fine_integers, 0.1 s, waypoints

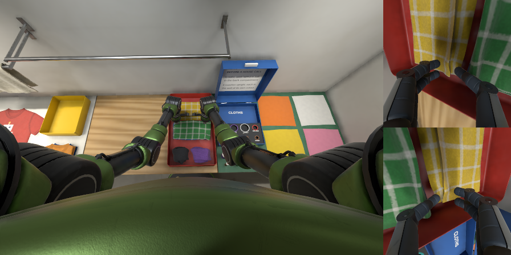R 557 -89 52, 45 0 -89, 89 0 45, 27, tips 0 -23 146, 12 22 147, -12 21 147. L 556 100 51, 45 0 -89, -89 -1 -45, 27, tips 0 23 146, 12 -21 147, -12 -21 147. Base. Head 0 69. Camera 91 0 1015, 36 0 -93, 0 -100 0
55700,-8866,5155,19587,19599,4660,2685,0,-2258,14576,1151,2155,14663,-1152,2118,14672,55572,10024,5086,-19731,19528,-4597,2725,0,2291,14566,1151,-2150,14659,-1152,-2137,14652,0,0,0,5,11990

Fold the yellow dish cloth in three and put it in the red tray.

53700,-8867,8155,19197,19205,5223,3773,0,-2799,14578,1151,2632,14666,-1151,2631,14675,53572,10023,8086,-19344,19143,-5160,3810,0,2836,14564,1152,-2650,14656,-1152,-2742,14654,21,-34,-2,25,11971
